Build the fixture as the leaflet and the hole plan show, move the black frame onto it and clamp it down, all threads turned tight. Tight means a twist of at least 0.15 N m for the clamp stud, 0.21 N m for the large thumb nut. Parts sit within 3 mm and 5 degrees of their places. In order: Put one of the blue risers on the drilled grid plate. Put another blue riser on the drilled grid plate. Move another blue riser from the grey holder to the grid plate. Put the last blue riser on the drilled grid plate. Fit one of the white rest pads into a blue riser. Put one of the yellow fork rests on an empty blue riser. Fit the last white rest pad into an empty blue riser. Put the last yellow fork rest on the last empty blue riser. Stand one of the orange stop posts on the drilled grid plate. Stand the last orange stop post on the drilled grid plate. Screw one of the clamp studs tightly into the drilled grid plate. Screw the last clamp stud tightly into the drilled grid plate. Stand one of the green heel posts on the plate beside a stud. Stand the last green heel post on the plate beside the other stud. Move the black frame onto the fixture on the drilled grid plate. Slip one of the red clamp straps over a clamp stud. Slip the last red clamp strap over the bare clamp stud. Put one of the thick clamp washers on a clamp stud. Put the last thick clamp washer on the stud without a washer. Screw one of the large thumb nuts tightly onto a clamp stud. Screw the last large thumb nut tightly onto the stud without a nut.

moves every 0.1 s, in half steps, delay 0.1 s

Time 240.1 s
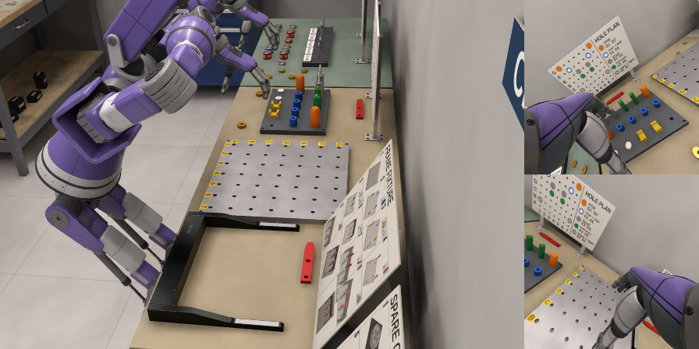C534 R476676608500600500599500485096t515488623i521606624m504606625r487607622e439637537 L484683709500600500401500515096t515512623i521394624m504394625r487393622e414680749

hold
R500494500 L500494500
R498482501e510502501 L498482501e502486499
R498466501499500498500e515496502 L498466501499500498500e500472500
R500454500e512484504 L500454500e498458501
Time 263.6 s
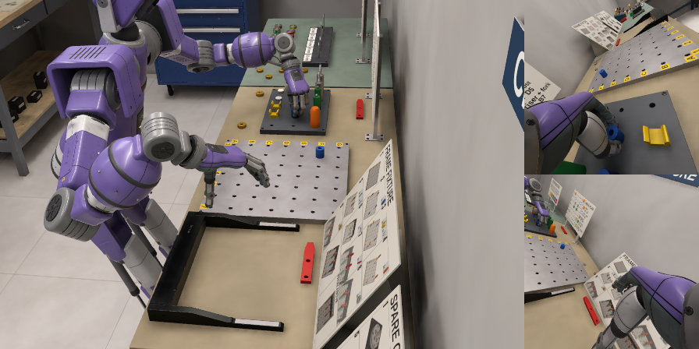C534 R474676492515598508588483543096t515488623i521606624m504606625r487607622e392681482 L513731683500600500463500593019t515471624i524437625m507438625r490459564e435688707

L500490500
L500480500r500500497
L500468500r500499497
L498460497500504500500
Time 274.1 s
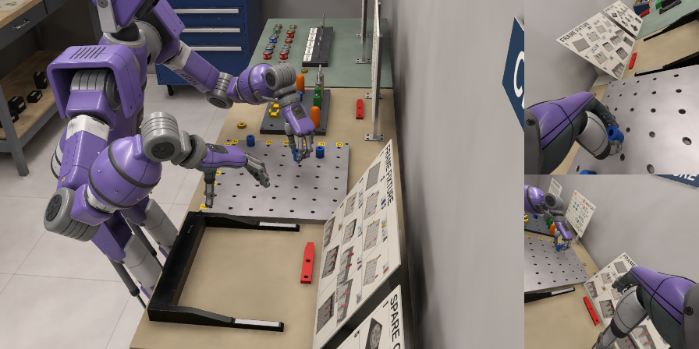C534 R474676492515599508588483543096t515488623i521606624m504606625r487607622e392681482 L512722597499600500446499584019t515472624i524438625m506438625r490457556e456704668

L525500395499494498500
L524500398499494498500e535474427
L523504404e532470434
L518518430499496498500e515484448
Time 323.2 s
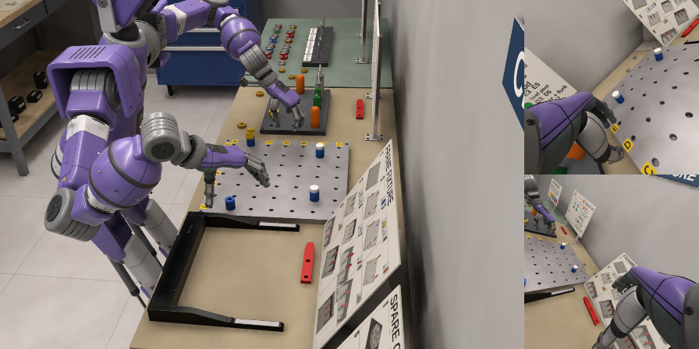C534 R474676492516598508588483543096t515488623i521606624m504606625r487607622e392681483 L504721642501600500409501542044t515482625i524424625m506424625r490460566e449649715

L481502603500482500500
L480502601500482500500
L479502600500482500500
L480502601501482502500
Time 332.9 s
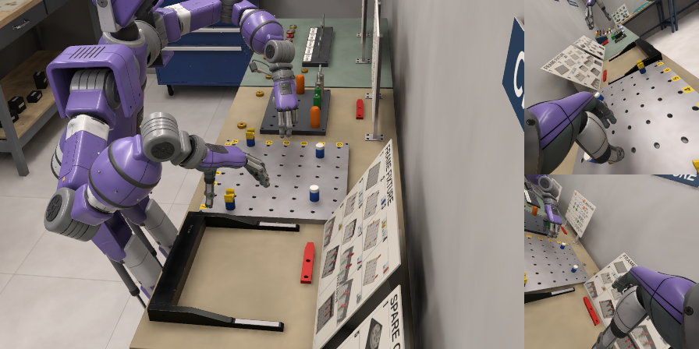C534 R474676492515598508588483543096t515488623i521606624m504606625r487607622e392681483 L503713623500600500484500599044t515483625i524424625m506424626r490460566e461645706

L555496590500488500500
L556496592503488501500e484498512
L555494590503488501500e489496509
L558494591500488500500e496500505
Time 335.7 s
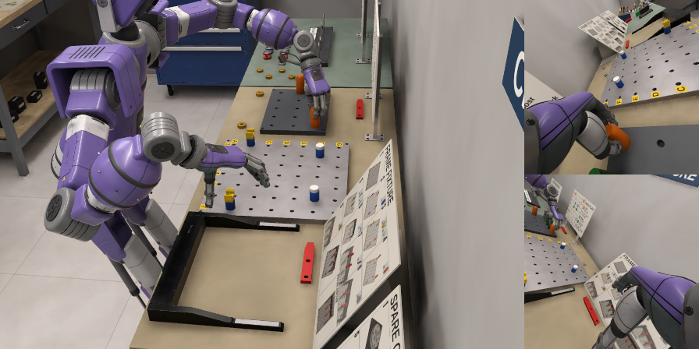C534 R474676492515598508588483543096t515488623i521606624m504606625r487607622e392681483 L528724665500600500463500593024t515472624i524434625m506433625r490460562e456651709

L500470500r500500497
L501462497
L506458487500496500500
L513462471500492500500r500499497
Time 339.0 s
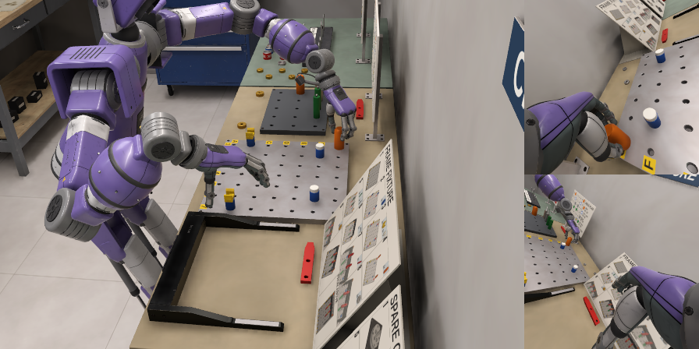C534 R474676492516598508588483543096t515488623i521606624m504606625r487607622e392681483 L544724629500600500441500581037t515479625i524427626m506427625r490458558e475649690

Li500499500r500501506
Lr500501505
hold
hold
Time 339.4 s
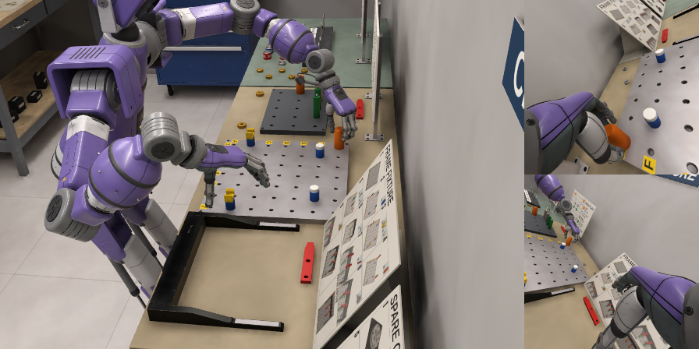C534 R474676492516598508588483543096t515488623i521606624m504606625r487607622e392681482 L544724629500600500441500581044t515482624i524424626m506424625r490460565e475649690

Lm501500500r500500501
L500490500
L500472500
L496460500
L485460502
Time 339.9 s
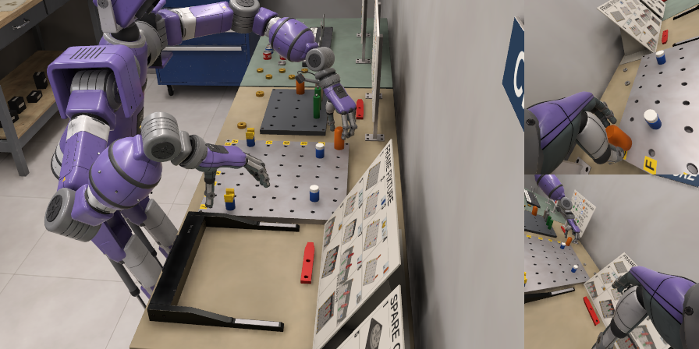C534 R474676492515598508588483543096t515488623i521606624m504606625r487607622e392681482 L544721629500600500441500581044t515483624i524424626m507424625r490460566e475648690

L462468511500498500500e476468533
L437472527500494500500e460462550
L434474552500494500500
L458476580498494501500
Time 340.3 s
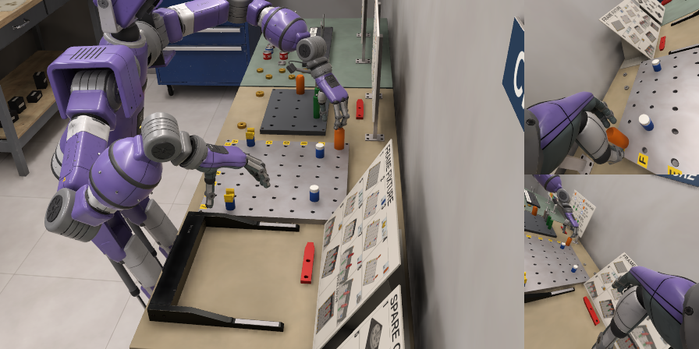C534 R474676492515598508588483543096t515488623i521606624m504606625r487607622e392681483 L536713632501600500439500579044t515483624i524424626m507424625r490460566e469641698

L477480601499492503500
L487478609501492502500
L488480606501494502500
L488480606501494502500
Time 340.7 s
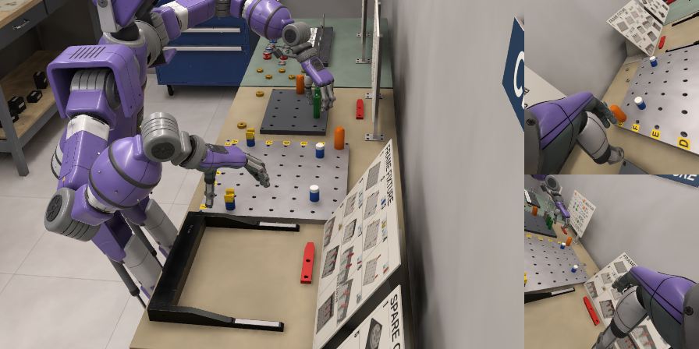C534 R474676492516598508588483543096t515488623i521606624m504606625r487607622e392681483 L529708652501600500435500576044t515483624i524424626m507424625r490460566e455641711

L489484608501492502500
L488488611500492500500
L488492611500492500500
L487496609501494502500
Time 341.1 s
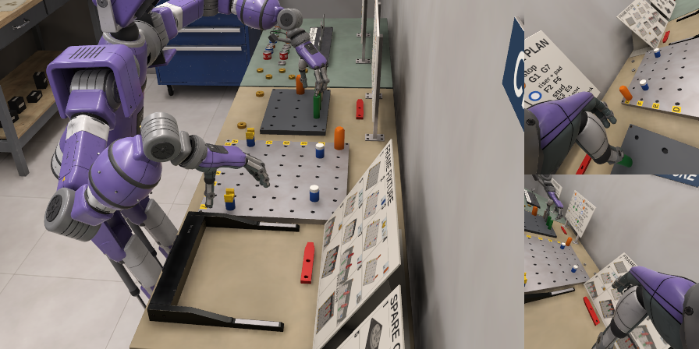C534 R474676492516598508588483543096t515488623i521606624m504606625r487607622e392681483 L526705676501600500431500572044t515483624i524424626m507424625r490460566e442643718

L488502606501494502500
L490504607500492500500
L490508610500492500500
L488510611500492500500
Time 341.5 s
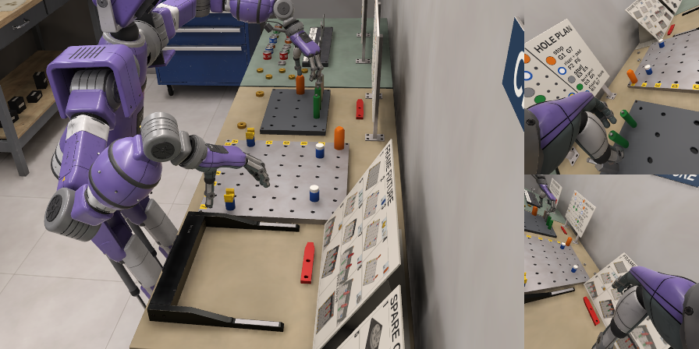C534 R474676492516598508588483543096t515488623i521606624m504606625r487607622e392681483 L523705699500600500427500568044t515483624i524424626m507424625r490460566e435645721

L488512606501494502500
L488514603503494501500
L492526582502492499500e517498497
L496544543
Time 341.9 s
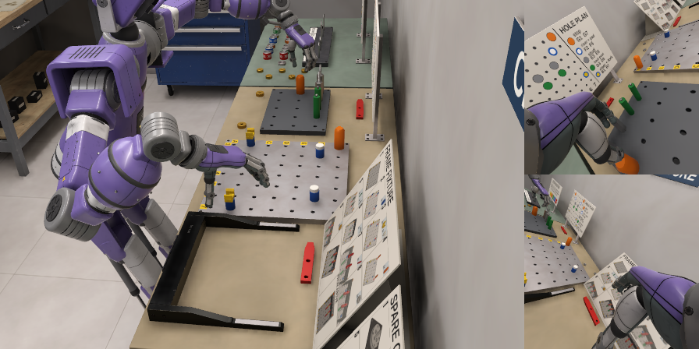C534 R474676492516598508588483543096t515488623i521606624m504606625r487607622e392681483 L520707723500600500424500565044t515483624i524424626m507424625r490460566e435646721

L500540516
L499524503501498502500
hold
hold
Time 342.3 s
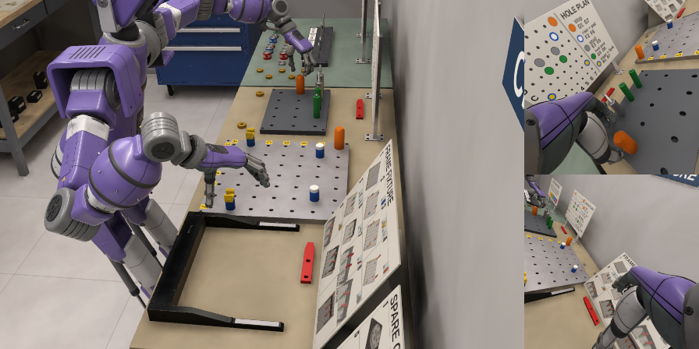C534 R474676492515598508588483543096t515488623i521606624m504606625r487607622e392681483 L520714729500600500422500563044t515483624i524424626m507424625r490460566e438646720

hold
L500518500t500495500i500506500m500505500
L499536498
L499544498t500495500i500506500m500505500
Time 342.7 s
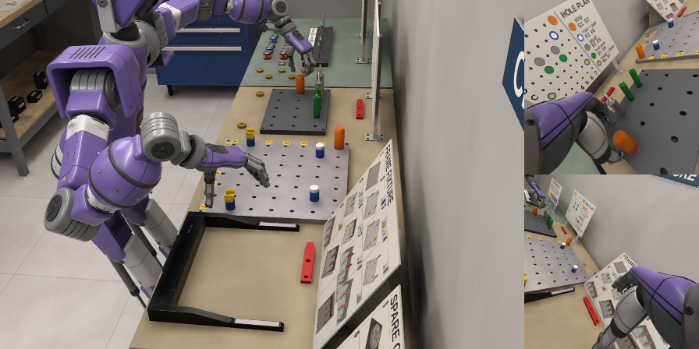C534 R474676492516598508588483543096t515488623i521606624m504606625r487607622e392681483 L520716729500600500422500562042t515482624i524425626m507425625r490460566e438647720

L500538500t500495500i500506500m500505500
L501524502t500496500i500506500m500505500
L500508500t500495500i500506500m500505500
Lt500495500i500500499m500506500
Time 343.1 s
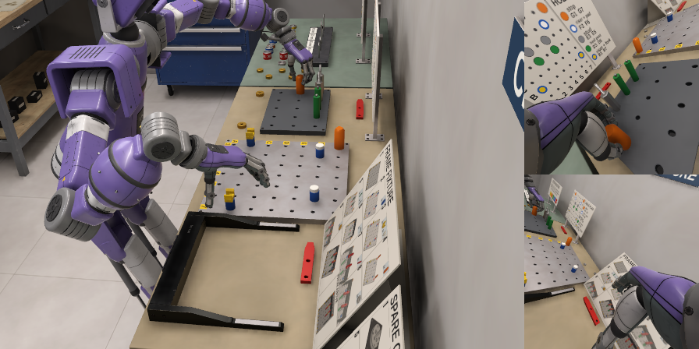C534 R474676492515598508588483543096t515488623i521606624m504606625r487607622e392681483 L520724729500600500422500562029t515476625i524433626m507432625r490460566e441649719

Lt501500500m500506500
Lt501495499i499505499m500502499
Lt501490497i499508499m499504497r500500498
Lm499503498r500500497
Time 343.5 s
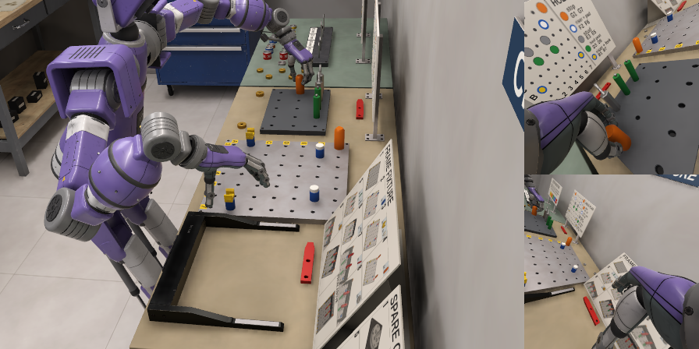C534 R474676492516598508588483543096t515488623i521606624m504606625r487607622e392681483 L520724729500600500422500562026t515475625i524434625m507435626r490460566e441649719

Lt500489497m499504498
L500494500i499507498r500500497
L500484500m500505498r500500497
L500470500t501489497
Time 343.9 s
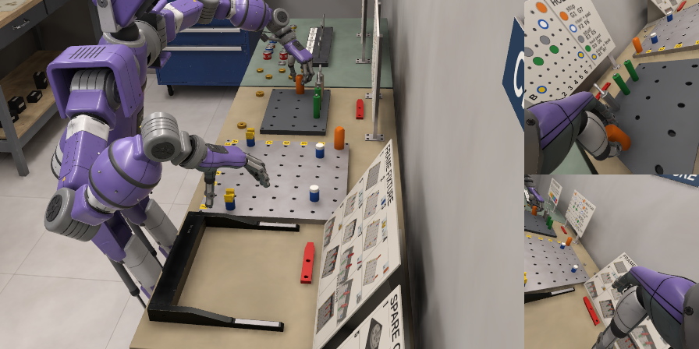C534 R474676492515598508588483543096t515488623i521606624m504606625r487607622e392681483 L520723729500600500422500562024t514474624i524435626m506434625r490460563e440649719

L500458500r500500497
L500442500500498500500t502487497i498507498
L501434490500496500500t502486497i498508498m500506498r500499497
L502444454500494500500t502485497i498509498
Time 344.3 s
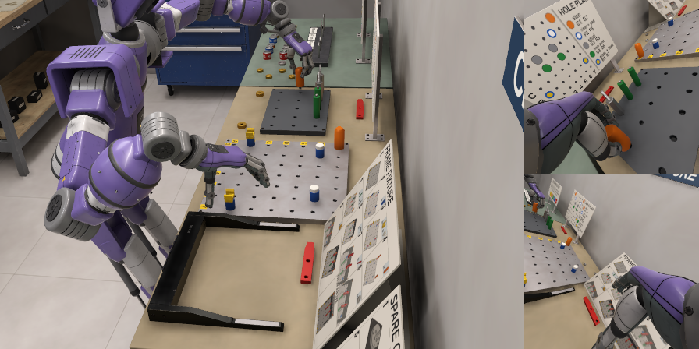C534 R474676492516598508588483543096t515488623i521606624m504606625r487607622e392681483 L520715729500600500422500562024t514474624i524435626m506435625r490460559e437647720

L504460415500492500500r500499498
L507472397500492500500r500499498
L507478393500492500500i499509497
L506482391498490501500
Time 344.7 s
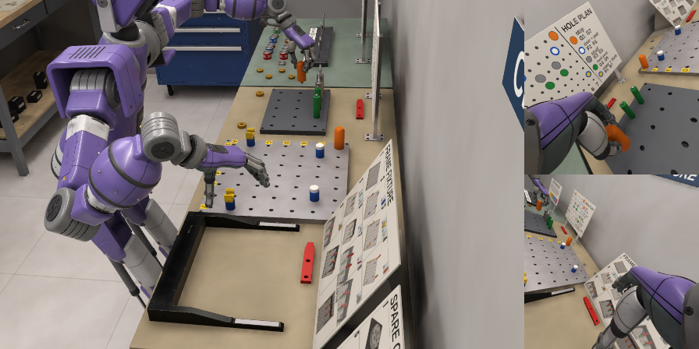C534 R474676492515598508588483543096t515488623i521606624m504606625r487607622e392681483 L521705713500600501418500558024t515474624i524435626m506435625r490458557e430645723

L507482388497490499500
L508482390497492499500
L506484391498492501500r500499500
L505484389498492501500e538488489
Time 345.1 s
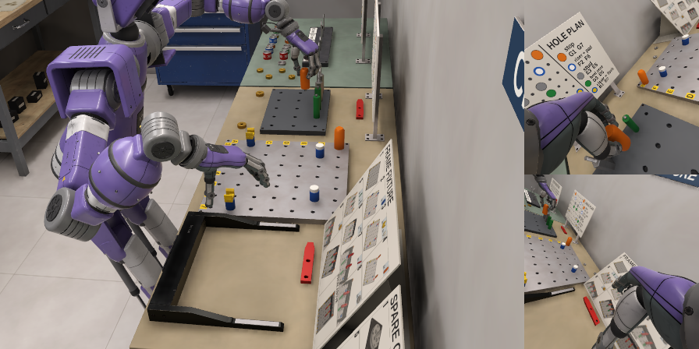C534 R474676492515599508588483543096t515488623i521606624m504606625r487607622e392681483 L522701690500600500415500552024t514474625i524436626m506435625r490458556e432645722

L505484394500492500500e540482485
L507484393499492498500e550480479
L507488388498492501500
L507492388498490501500
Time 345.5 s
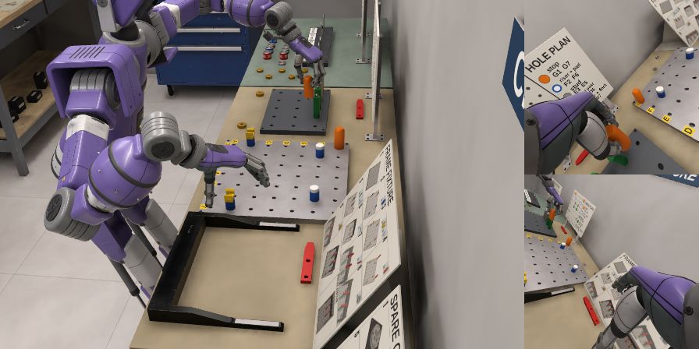C534 R474676492515599508588483543096t515488623i521606624m504606625r487607622e392681483 L524698666500600500412500547024t514474625i524436626m506435625r490457556e441641719

L505496389500490500500
L506500391500492500500e572480449
L507502393499492498500e570480443
L506504391499490498500
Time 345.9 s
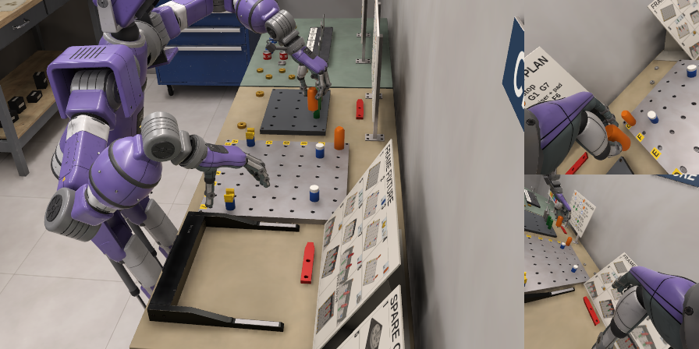C534 R474676492515599508588483543096t515488623i521606624m504606625r487607622e392681482 L525697641500600500409500541024t514474625i524436626m506435625r490457556e456638709

L505508389498490501500
L506514391498492501500
L507516393500492500500e565498406
L506518391499492498500e556498404
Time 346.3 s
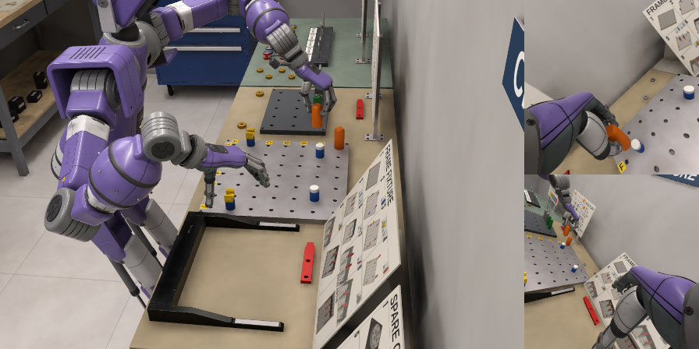C534 R474676492515599507588483543096t515488623i521606624m504606625r487607622e392681482 L527699617500600500406500534024t514474625i524436626m506435625r490457556e472636693

L506520391499492498500
L505524394500492500500
L506524395500492500500
L507524393499492498500e526516390
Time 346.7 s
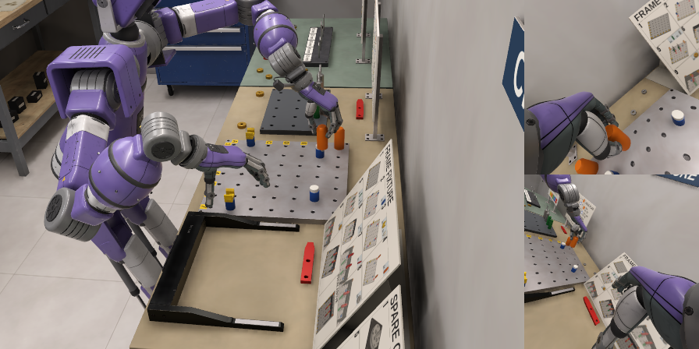C534 R474676492515599508588483543096t515488623i521606624m504606625r487607622e392681483 L528704594499600500404499528024t514474625i524436626m506435625r490457556e483638672

L505524394499492498500e517516386
L506524391499492498500e509522384
L505524394499492498500e500526385
L506524395502492499500t501485496i498510497m500505499
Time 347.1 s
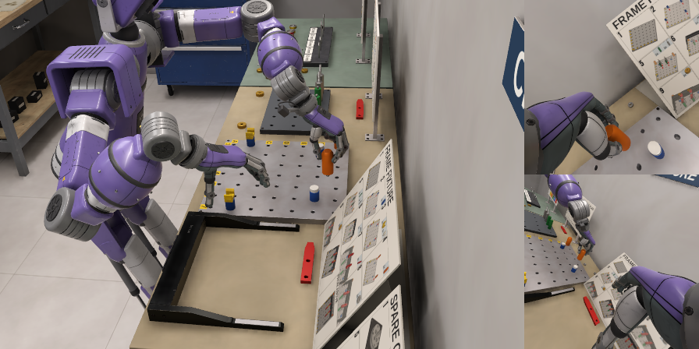C534 R474676492515599507588483543096t515488623i521606624m504606625r487607622e392681483 L530709570500600500403500522024t514474625i524436626m506435625r490457556e487642647

L506522403501492497500
L503530428499494498500e479550419
L503536458499494498500e482554452
L504524488e491532482
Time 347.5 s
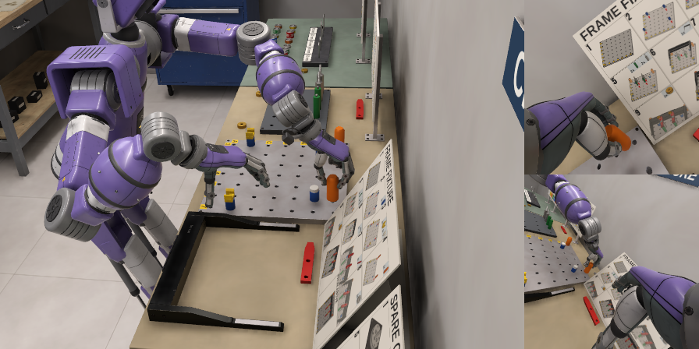C534 R474676492515599508588483543096t515488623i521606624m504606625r487607622e392681482 L531715549499600500401499517024t514474624i524436626m506434626r490457556e484650624

hold
L501500502
hold
L500500500
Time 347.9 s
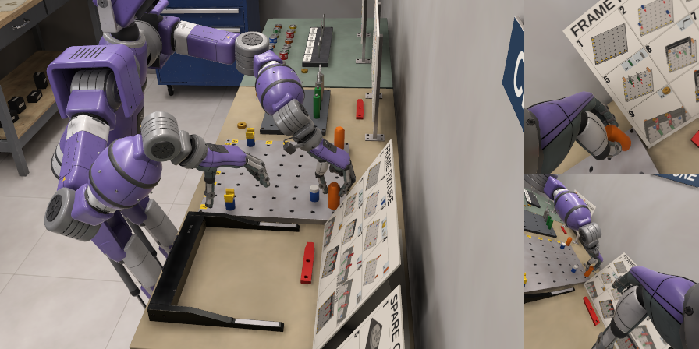C534 R474676492516598508588483543096t515488623i521606624m504606625r487607622e392681483 L531719548500600500401500515024t514474624i524436626m506434626r490457556e483655622

hold
L502502499
L503508498
L503512498e495518496
L502514499e496524498
